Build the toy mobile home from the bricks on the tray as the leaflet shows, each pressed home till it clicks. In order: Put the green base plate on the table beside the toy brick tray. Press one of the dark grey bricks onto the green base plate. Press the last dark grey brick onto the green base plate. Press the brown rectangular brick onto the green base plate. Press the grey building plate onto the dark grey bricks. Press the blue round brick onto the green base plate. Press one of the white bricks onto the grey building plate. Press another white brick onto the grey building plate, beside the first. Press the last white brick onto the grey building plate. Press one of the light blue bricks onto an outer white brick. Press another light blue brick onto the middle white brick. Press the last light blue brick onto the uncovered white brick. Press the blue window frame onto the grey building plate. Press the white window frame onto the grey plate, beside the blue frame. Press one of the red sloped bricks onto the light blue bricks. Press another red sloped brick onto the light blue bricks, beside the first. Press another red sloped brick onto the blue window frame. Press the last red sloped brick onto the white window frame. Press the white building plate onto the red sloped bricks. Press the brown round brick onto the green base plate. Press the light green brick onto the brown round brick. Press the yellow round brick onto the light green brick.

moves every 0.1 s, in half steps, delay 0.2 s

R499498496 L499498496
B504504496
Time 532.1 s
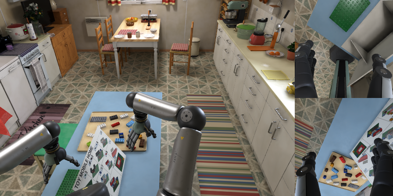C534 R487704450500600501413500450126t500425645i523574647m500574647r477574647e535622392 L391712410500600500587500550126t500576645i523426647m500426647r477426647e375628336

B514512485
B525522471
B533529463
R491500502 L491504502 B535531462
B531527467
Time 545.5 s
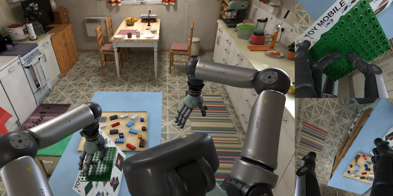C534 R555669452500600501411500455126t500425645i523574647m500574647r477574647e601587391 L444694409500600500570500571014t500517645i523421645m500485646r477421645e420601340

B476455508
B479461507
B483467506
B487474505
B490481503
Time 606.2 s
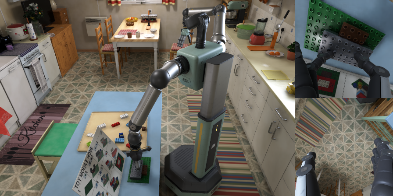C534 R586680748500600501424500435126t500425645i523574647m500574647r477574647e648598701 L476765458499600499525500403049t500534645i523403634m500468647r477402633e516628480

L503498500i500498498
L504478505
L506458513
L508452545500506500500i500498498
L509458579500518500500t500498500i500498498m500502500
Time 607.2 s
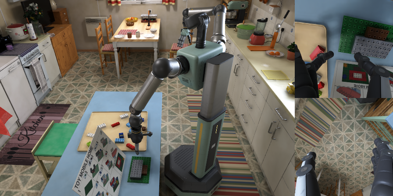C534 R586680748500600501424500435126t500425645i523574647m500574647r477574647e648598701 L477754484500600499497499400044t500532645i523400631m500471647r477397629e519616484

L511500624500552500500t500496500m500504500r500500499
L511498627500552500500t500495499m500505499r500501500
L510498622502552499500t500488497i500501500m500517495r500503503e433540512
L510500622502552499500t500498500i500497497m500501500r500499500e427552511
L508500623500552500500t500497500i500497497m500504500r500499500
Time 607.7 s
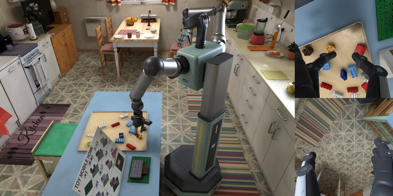C534 R586680748500600501424501435126t500425645i523574647m500574647r477574647e648598701 L479753523501600500444500417029t500525644i523401632m500479645r477399630e505617489

L510500622500552500500t500503502i500496497m500492503r500498498
L511500627500552500500i500496496
L511500627500552500500t500502501
L509502621500548500500i500497497
L507508606500532500500r500498498
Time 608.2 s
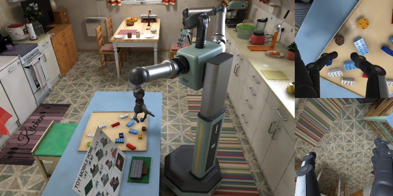C534 R586680748500600501424501435126t500425645i523574647m500574647r477574647e648598700 L481753554501600499413501450030t500525645i523400632m500478646r477400632e487631495

L509516585500512500500
R506500498 L508524555r500498498
L507530528
L506520508
L504506502r500495495
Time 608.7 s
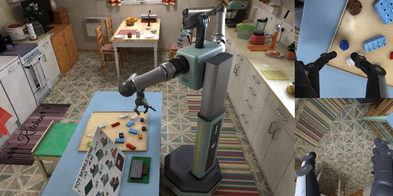C534 R586680748500600501424500435126t500425645i523574647m500574647r477574647e648598700 L482757577502600499405501468031t500525645i523398629m500476646r477402633e470659510

hold
hold
hold
hold
L502518499501502502500
L503534498501504504500
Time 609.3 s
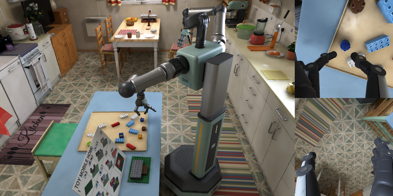C534 R586680748500600501424500435126t500425645i523574647m500574647r477574647e648598700 L482759577501600499405501468031t500525645i523398629m500476646r477402633e469661512

L503538498
L502534499501502502500
L502528499
L504520499
hold
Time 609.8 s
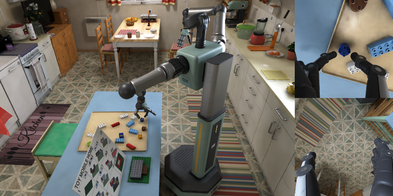C534 R586680748500600501424500435126t500425645i523574647m500574647r477574647e648598700 L482767577500600500405500470031t500525645i523398629m500476646r477402633e469664512

L503502500
hold
Lt500496500m500503500
Lt500493500m500507500
Lt500489500m500510500
Lt500489500m500511500
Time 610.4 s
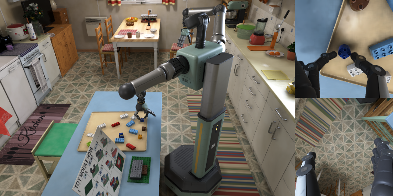C534 R586680748500600501424500435126t500425645i523574647m500574647r477574647e648598700 L482769577500600500405500470029t500524645i523398629m500477646r477402633e469665512

Lt500496498i500501501m500506497r500496496
Lt500497497i500504504m500507496r500498498
Lt500492497i500505505m500512496r500499499
Lt500492498i500506505m500511497r500501500
Lt500492498m500512497r500501500
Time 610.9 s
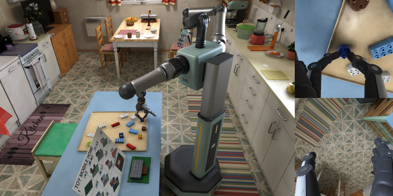C534 R586680748500600501424500435126t500425645i523574647m500574647r477574647e648598700 L482769577499600500405500470015t500516644i523399631m500484645r477403634e469665512

Lt500492498i500504503m500514496r500501500
Lt500491497i500505504m500515495r500499500
L502492496t500490497i500506504m500517494r500499499
L501470492t500489496i500506504m500518493r500499499
L502454470500498500500t500488495i500503502m500519492r500503502
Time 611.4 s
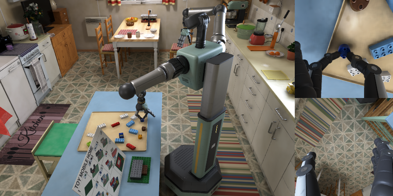C534 R586680748500600501424500435126t500425645i523574647m500574647r477574647e648598700 L482768577500600500405500470014t500515645i523406636m500484647r477408638e469665512

L499452434500494500500t500488495i500505503m500518492r500506504
L496462401500488500500i500505503r500507504
L494478380500484500500r500505503e570380440
L494490373500484500500i500504502r500504502e576396450
L492496371500482500500t500489496i500504502r500504502
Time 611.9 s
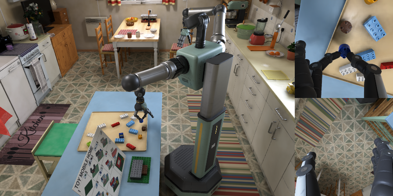C534 R586680748500600501424500435126t500425645i523574647m500574647r477574647e648598700 L480758560500600500407499464014t500516645i523414641m500484647r477414641e476645502

L491498372499482498500
L490498368499482498500i500503502m500517493r500504502
L493498368500482500500
L493498368500482500500
L494498370500482500500i500500499r500502501e528488490
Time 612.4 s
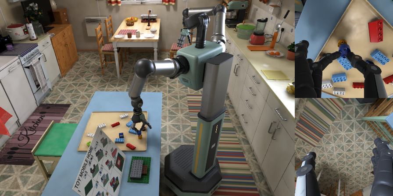C534 R586680748500600501424500435126t500425645i523574647m500574647r477574647e648598700 L477757521500600499415500447014t500516645i523419644m500485647r477419644e500617493

L492500371500482500500
L493506381500484500500
L495512400498490501500i500503501r500501500
L497520426498496501500
L501528456
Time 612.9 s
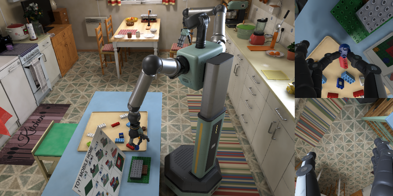C534 R586679748500600501424500435126t500425645i523574647m500574647r477574647e648598700 L475757490501600499424500436014t500516645i523419643m500485647r477420645e506613491

L502524480r500501500
L502512493
hold
hold
L506506501501500502500
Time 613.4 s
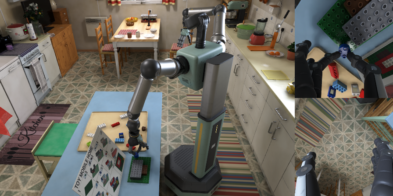C534 R586680748500600501424500435126t500425645i523574647m500574647r477574647e648598701 L474762482500600499424500435014t500516645i523422645m500485647r477422645e504618489

L506514501502502503500
L503514500502502503500
L502512499
L504514499
L504514499
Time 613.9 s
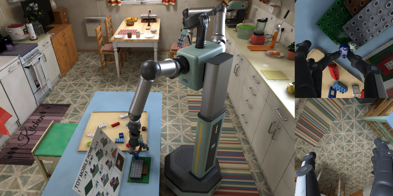C534 R586680748500600501424500435126t500425645i523574647m500574647r477574647e648598700 L475764482499600501424499435014t500516645i523422645m500485647r477422645e504620489

L503508500
hold
hold
hold
L503506500
L503512500
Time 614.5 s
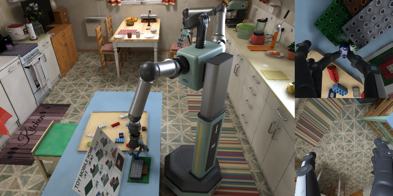C534 R586680748500600501424500435126t500425645i523574647m500574647r477574647e648598700 L475766482499600500424499435014t500516645i523422645m500485647r477422645e502621488

L503518500
L504522502
hold
hold
L503518500
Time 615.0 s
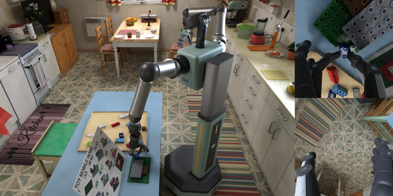C534 R586680748500600501424500435126t500425645i523574647m500574647r477574647e648598701 L475767482498600500424499435014t500516645i523422645m500485646r477422645e502623488

hold
L503516500
L503508500e493516498
L503498500
L503496500t500493497i500494497m500512496r500493497
Lt500501499i500486492m500502498r500483491
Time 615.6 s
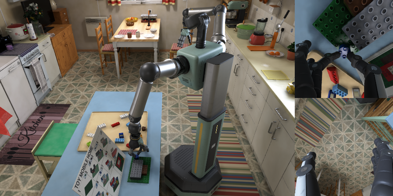C534 R586680748500600501424500435126t500425645i523574647m500574647r477574647e648598700 L475767482499600500424499435014t500516645i523422645m500485646r477422645e502623488

Lt500506500i500481489m500496500r500481489
Lt500507500m500494500r500484489
Li500489492r500489492
Li500492493r500493494
Lt500501500i500494495m500499500
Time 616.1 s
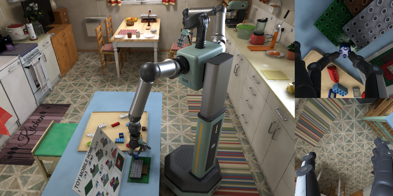C534 R586680748500600501424500435126t500425645i523574647m500574647r477574647e648598700 L475767482499600501424499436022t500520645i523404635m500481646r477403634e503622488

L503498500
L504476502
L505454509t500502500m500498500
L508448542t500505500m500495500
L505454580500498500500t500509500m500491500
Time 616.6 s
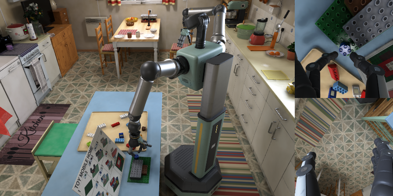C534 R585679748500600501424501435126t500425645i523574647m500574647r477574647e648598700 L475763482499600500424499436026t500523645i523397629m500479646r477398629e504620488

L483470605500494500500t500511500m500489500
L460488613500494500500t500512500m500488500
L435498608502494499500t500510500m500490500e441542509
L416500594502494499500e433558509
L403498587502492499500e426566515
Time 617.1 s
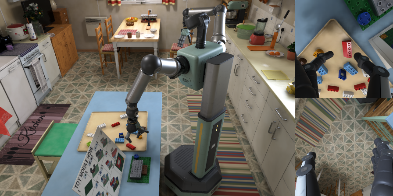C534 R586680748500600501424500435126t500425645i523574647m500574647r477574647e648598700 L466755510499600500426499432052t500535645i523397629m500465647r477398629e502616492

L399496585500492500500e421574522
L399496582500494500500
L401496581500494500500
L396496582500494500500
L397498579500494500500
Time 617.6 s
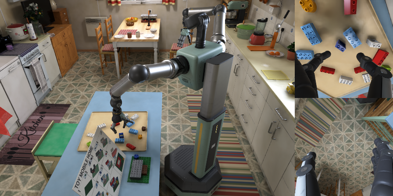C534 R586680748500600501424500435126t500425645i523574647m500574647r477574647e648598700 L440754531500600501431500428059t500539645i523397629m500462647r477398629e488628495

L397500579498494501500
L403500577498494501500
L418506567498496501500
L435514556498498501500
L460524537
